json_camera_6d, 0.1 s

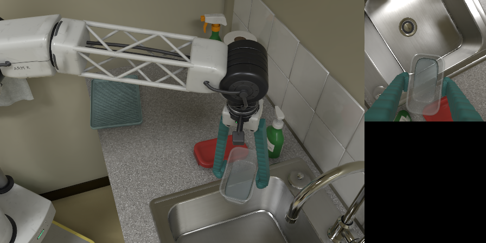R 162 143 1033, 11 57 81, -94 -20 27, 90. Camera 955, 0 -68 -73
{"arm": {"position": [0.162, 0.143, 1.033], "rotation": [-0.321, 0.793, -0.517, -0.940, -0.203, 0.274], "gripper": 0.090}}

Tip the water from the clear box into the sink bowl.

{"arm": {"position": [0.174, 0.171, 1.005], "rotation": [-0.326, 0.858, -0.397, -0.916, -0.181, 0.359], "gripper": 0.076}}
